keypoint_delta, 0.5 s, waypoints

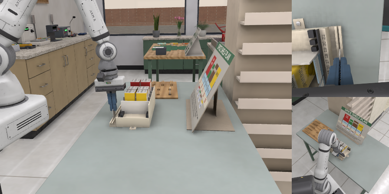R -137 362 1031, 6 100 -1, -99 6 11, 1. Base. Camera 418, -1 30 95, 100 2 0

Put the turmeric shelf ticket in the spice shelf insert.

R499508499495500501504499500 B500500500
